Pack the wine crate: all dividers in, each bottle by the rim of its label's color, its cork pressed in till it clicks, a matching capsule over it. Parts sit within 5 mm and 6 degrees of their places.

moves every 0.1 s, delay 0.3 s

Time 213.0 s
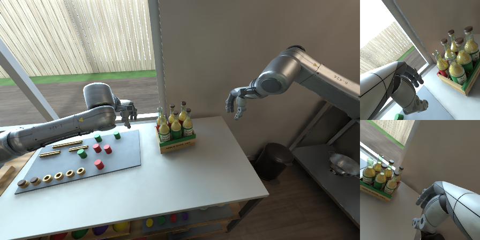C540 R556589366499600500483500599035t514525634i526576636m507577635r489544571e634559297 L440608372501600504497504400042t514478634i526420635m507420635r489457571e366574294

L450516480500491500500
L450516480500491501500
L450516481500490501500e485483464
L449517481500490500500e488479467
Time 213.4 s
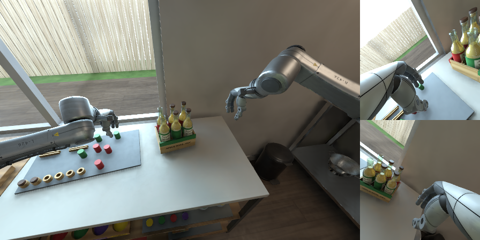C540 R556589366499600500483500599035t514525634i526576636m507577635r489544571e634559297 L419615365500600503511503401042t514478634i526420635m507420635r489457571e355571277

L449516481500490500500
L450516480500490500500
L450515480500490501500
L450516480500490501500
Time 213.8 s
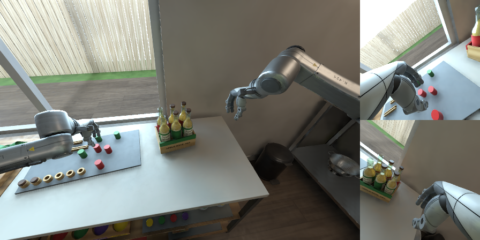C540 R556589366499600500483500599035t514525634i526576636m507577635r489544571e634559297 L398622357499600504525504403042t514478634i526420635m507420635r489457571e348564261

L450516481500490500500
L450516481500490500500
L450516481500490500500
L450516480500490501500
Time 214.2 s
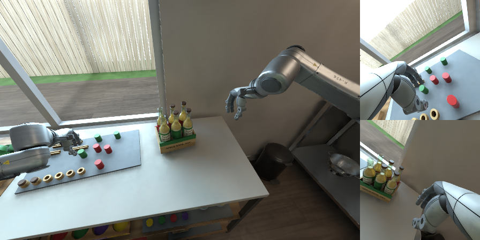C540 R556589366499600500483500599035t514525634i526576636m507577635r489544571e634559297 L380628351499600503536504407042t514478634i526420635m507420635r489457571e345554248

L450515480500490501500
L450515480500490501500
L450515480500490500500e500495494
L451516481500491500500e500499497
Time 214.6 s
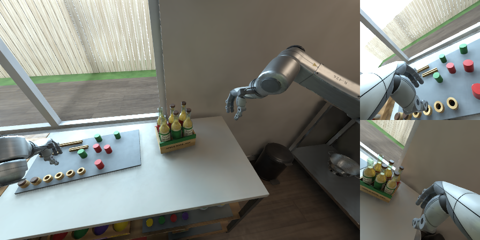C540 R556589366499600500483500599035t514525634i526576636m507577635r489544571e634559297 L356636342499600503551503414042t514478634i526420635m507420635r489457571e345547242

L454518482500491501500
L460521484500491501500
L475522489
L489519494
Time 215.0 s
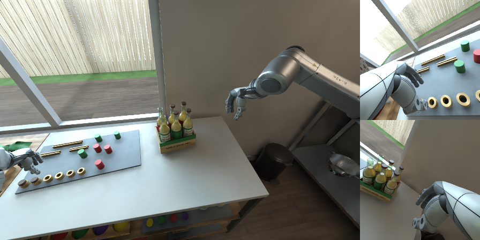C540 R556589366500600500483500599035t514525634i526576636m507577635r489544571e634559298 L335643335498600502562503421042t514478634i526420635m507420635r489457571e345544239

L498511497
L501503499
hold
hold
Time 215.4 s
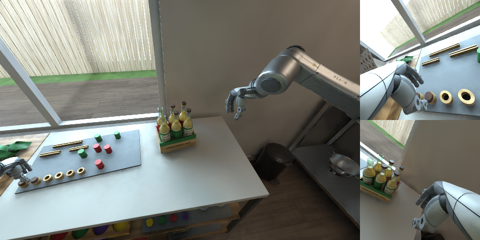C540 R556589366500600500483500599035t514525634i526576636m507577635r489544571e634559298 L323652330498600502568503426042t514478634i526420635m507420635r489457571e345551237

hold
hold
L501498499
L502497499
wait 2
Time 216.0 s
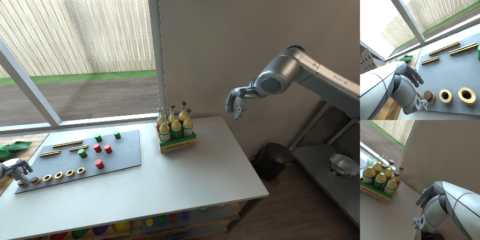C540 R556589366500600500483500599035t514525634i526576636m507577635r489544571e634559298 L323653330498600502568503426042t514478634i526420635m507420635r489457571e345553237

hold
L501507499t500497500i500501500m500501500
L501515499t501494500i500504500m500504500
L501519499
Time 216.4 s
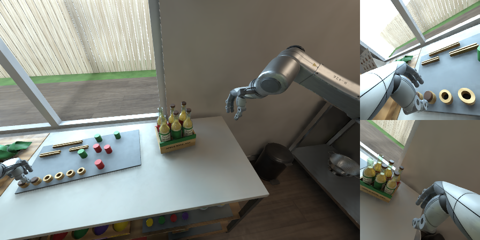C540 R556589366500600500483500599035t514525634i526576636m507577635r489544571e634559298 L323653330497600502568503426042t514478634i526420635m507420635r489457571e345552237

L501517499t501496500i500504500m500504500
L502511499t501496500i500504500m500504500
Lm500504500
Lt501497500i500504500m500504500
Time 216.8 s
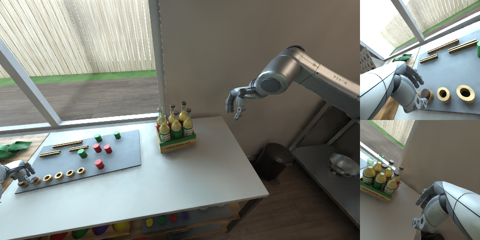C540 R556589366500600500483500599035t514525634i526576636m507577635r489544571e634559298 L323658330498600502568503426034t515474634i526424635m507423635r489457571e345558237

Lt501497500i500504500m500504500
Lt501497500m500504500
Lt500501500i500504500m500505500
Lt500495499i499502500m500502499
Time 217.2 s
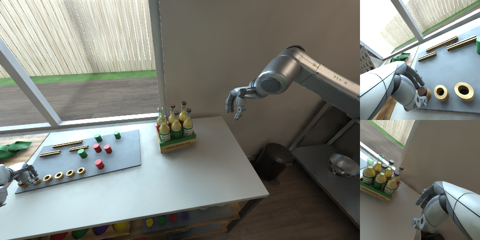C540 R557589366500600500483500599035t514525634i526576636m507577635r489544571e634559298 L324661330498600502568503426026t515470634i526428635m507428635r489457571e345561237

Lt502483495i499507498m500507497r500500498
Lt503471490i498511496m499512494r500500497
Lt503470489i498514495m499514494r500500497
L501497499t503471489i498515495m499515494r500500497
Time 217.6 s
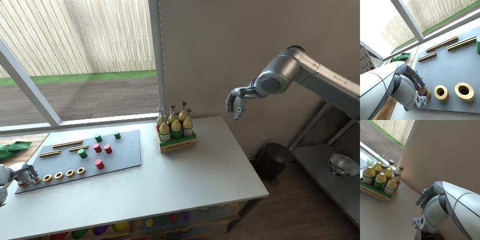C540 R556589366500600500483500599035t514525634i526576636m507577635r489544571e634559298 L324661330497600502568503426024t515470634i526431635m507431636r489457571e345561237

L500488499t503472489r500500497
L501478499t503472489r500500497
L508468502500502500500t503472489r500500497
L517463507500505500500t502472489r500499497
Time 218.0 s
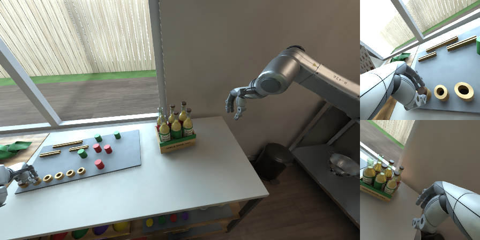C540 R556589366500600500483500599035t514525634i526576636m507577635r489544571e634559298 L324661330498600502568503426019t516466634i526431635m506431635r489457568e345561237

L531466514500507500500t502472489r500499497
L543473520500508500500t502472489
L550478523500508500500t502472489r500499498
L550480523500508500500t502472489
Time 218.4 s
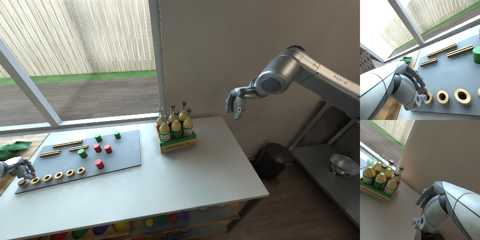C540 R557589366500600500483500599035t514525634i526576636m507577635r489544571e634559298 L327650332497600502565504424019t516466634i527432635m506431635r489456564e345550237

L551480523500508499500t502472489r500499499
L551480523500508499500t502472489r500498499
L551480524500509500500t502472489e501518520
L551480524500509500500t502472489e502519525
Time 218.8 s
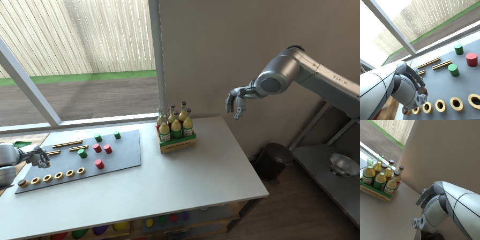C540 R556589366500600500483500599035t514525634i526576636m507577635r489544571e634559298 L345641341497600503556504418019t516466634i527432635m506431635r489455561e345549241

L552480524500508499500t502472489
L551480523500508499500t502472489
L551479524500508500500t502472489
L551479524500508500500t502472489
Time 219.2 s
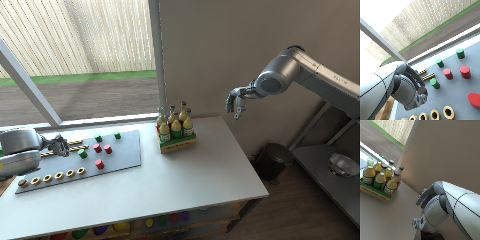C540 R556589366500600500483500599035t514525634i526576636m507577635r489544571e634559298 L366633351498600503546504411019t516466634i527432635m506431635r489453560e345555248

L551480523501508500500t502472489
L550481523501508500500t502472489
L551480524500509500500t502472489
L551480524500509500500t502472489e521512545
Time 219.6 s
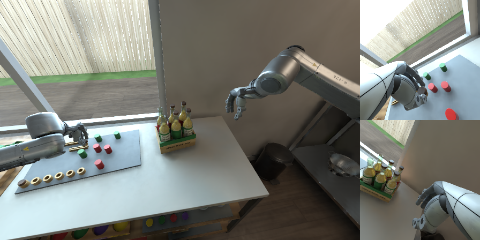C540 R556589366500600500483500599035t514525634i526576636m507577635r489544571e634559297 L387625361499600503536503407019t516466634i527432635m506431635r489453560e348564261

L551480523500508499500t502472489
L550479523501508499500t502472489
L551479523501508500500t501472489
L551480523500508500500t501472489
